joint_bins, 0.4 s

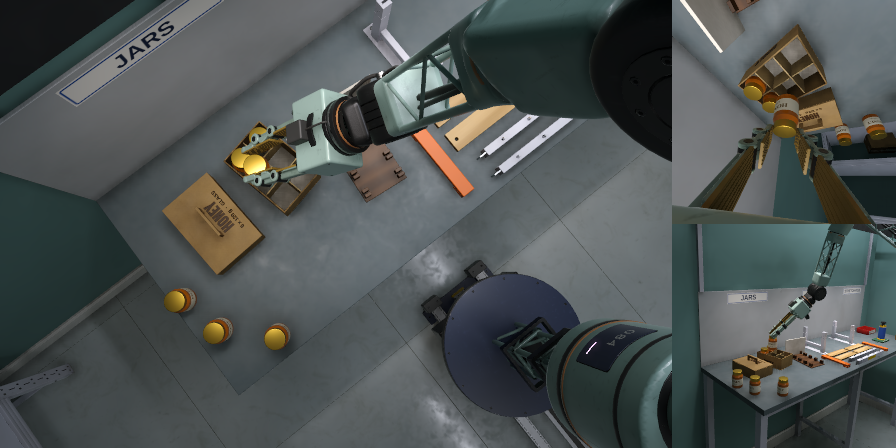R joints -12 50 114 -62 -35 21, 836 342 199, 36 59 -72, -85 53 1, 44. Torso joints 323. Camera 577 350 1104, 8 -6 -99, -60 -80 0

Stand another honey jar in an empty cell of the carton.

127 142 127 149 121 105 49 128
